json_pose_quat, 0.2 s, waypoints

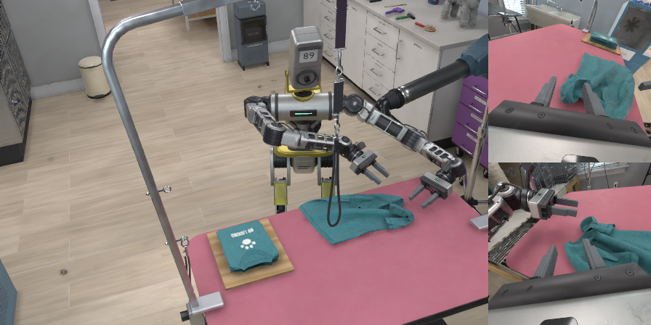R 416 306 999, 60 71 -37, 77 -64 0, 49. L 548 421 988, 59 -75 -30, -79 -62 0, 50. Base. Camera 1999 -11 2189, -81 -12 -57, -9 99 -8
{"right": {"position": [0.416, 0.306, 0.999], "rotation": [0.235, -0.751, -0.351, -0.508], "gripper": 0.049}, "left": {"position": [0.548, 0.421, 0.988], "rotation": [0.260, 0.726, -0.353, 0.530], "gripper": 0.050}, "base": [0.000, 0.000, 0.000]}

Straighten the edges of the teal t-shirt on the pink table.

{"right": {"position": [0.418, 0.299, 0.999], "rotation": [0.231, -0.754, -0.344, -0.510]}, "left": {"position": [0.551, 0.411, 0.988], "rotation": [0.264, 0.723, -0.360, 0.527]}, "base": [0.003, 0.000, 0.026]}
